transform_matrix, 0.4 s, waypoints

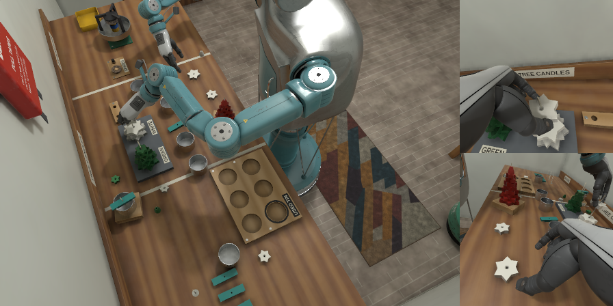R 445 -189 76, -43 12 -89, 27 96 0, 43, tips 15 7 124, 15 86 125, 6 44 74. L 656 65 123, 30 -33 -89, -74 -67 0, 25, tips 15 -18 124, 15 -73 125, 7 -44 63. Base. Camera 473 770 1017, -11 -47 -87, -97 24 0
right matrix: -0.860 0.269 -0.434 0.445 0.240 0.963 0.120 -0.189 0.450 -0.001 -0.893 0.076; gripper: 0.043; thumb: 0.015 0.007 0.124; index: 0.015 0.086 0.125; middle: 0.006 0.044 0.074
left matrix: 0.596 -0.744 0.302 0.656 -0.665 -0.668 -0.334 0.065 0.450 -0.002 -0.893 0.123; gripper: 0.025; thumb: 0.015 -0.018 0.124; index: 0.015 -0.073 0.125; middle: 0.007 -0.044 0.063
base: 0.000 0.000 0.000

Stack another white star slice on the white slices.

right thumb: 0.015 0.008 0.124; middle: 0.006 0.043 0.074
left matrix: 0.597 -0.743 0.303 0.657 -0.664 -0.669 -0.334 0.066 0.451 -0.002 -0.893 0.076; gripper: 0.010; thumb: 0.016 -0.029 0.122; index: 0.017 -0.062 0.123
